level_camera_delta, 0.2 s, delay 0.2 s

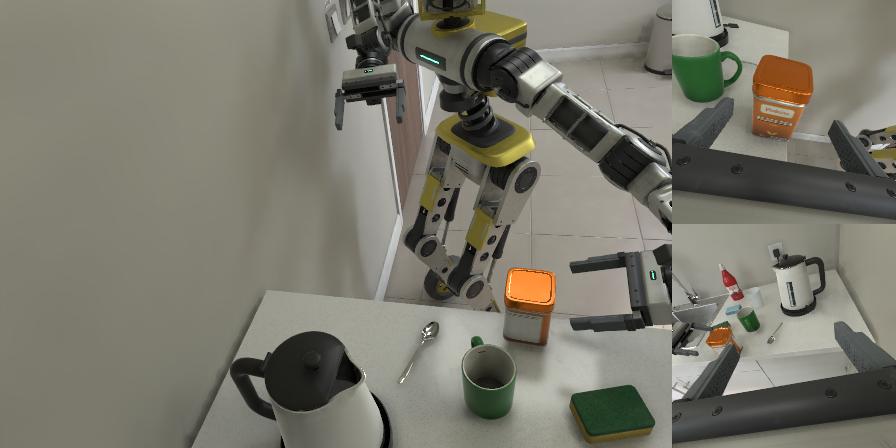R -28 474 847, -14 32 -94, -99 3 16, 110. L 270 666 511, -88 36 30, 33 1 94, 110. Camera 768, -13 65 75, 98 19 0

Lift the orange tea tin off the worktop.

R500500501500500500500 L508515489501503498500
